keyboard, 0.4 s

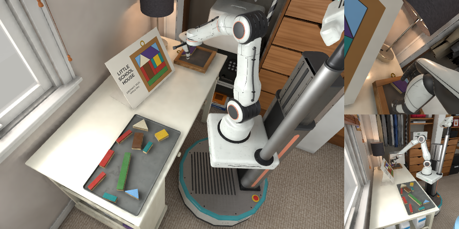R 113 896 1223, 13 96 23, -27 -19 94, 45, tips 21 21 177, 21 112 178, 9 62 105, -14 57 94, -31 56 84. Base. Camera 1760, 2 79 61, 100 -3 0

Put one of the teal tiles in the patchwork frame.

> a32 r1 s86 k1 q5 x3 thumb 0 1 1 middle 0 0 1 ring 0 0 1
